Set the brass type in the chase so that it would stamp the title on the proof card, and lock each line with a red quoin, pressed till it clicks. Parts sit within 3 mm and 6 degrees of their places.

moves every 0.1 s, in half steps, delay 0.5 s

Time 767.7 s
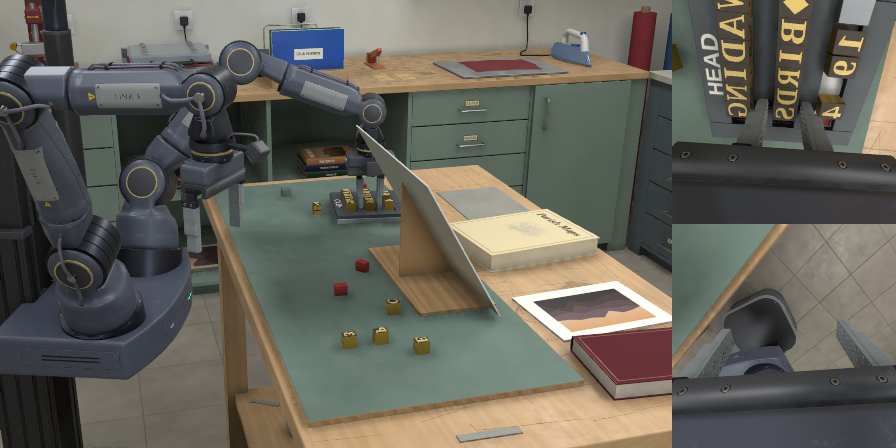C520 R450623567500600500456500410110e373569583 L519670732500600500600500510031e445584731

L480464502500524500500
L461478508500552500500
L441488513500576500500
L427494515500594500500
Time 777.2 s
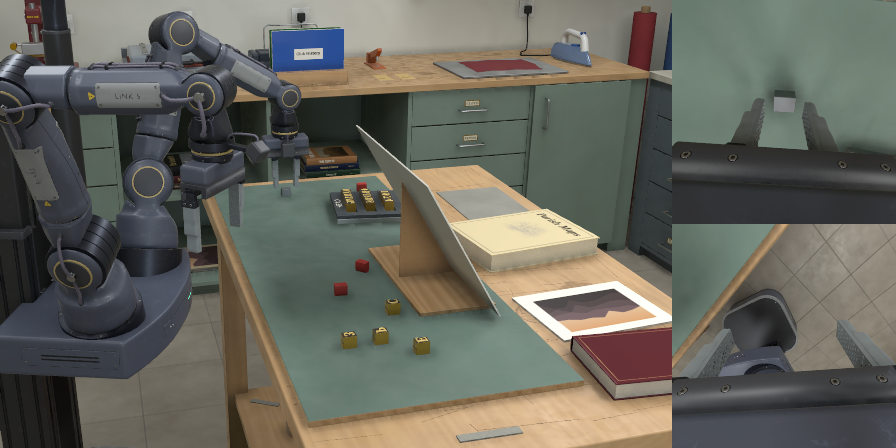C520 R450623567500600500456500410110e373568583 L467671770500600500597500524040e407570741

L497498500500500500460
hold
hold
hold
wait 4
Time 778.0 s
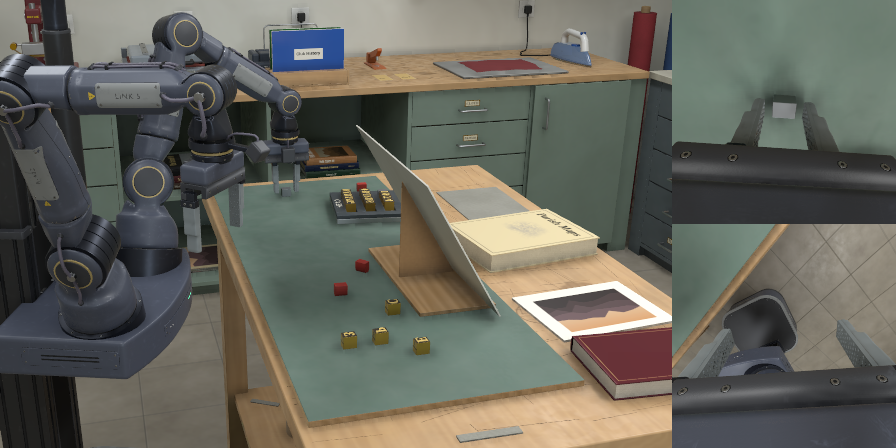C520 R450623567500600500456500410110e373568583 L467673770500600500597500524040e409571742

L500492500
L500478500
L499458498
L499442498
L511440492
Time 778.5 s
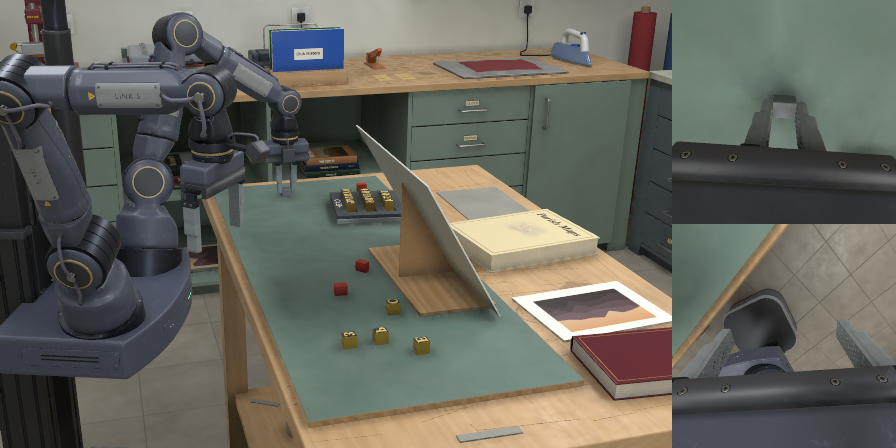C520 R450623567500600500456500410110e373568583 L467673770500600500597500524023e409571742

L534452478499502498500
L562468460500504497500
L590480443502506496500
L607486430502508496500
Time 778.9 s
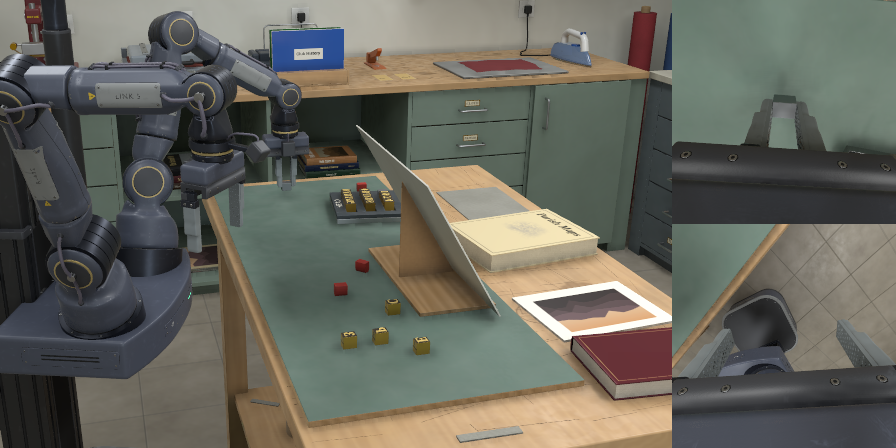C520 R450623567500600500456500410110e373568583 L467668770500600500597500524023e407570741

L614490425499508496500
L617494426500508493500
L615498427501508494500
L617500426501508494500e589536480
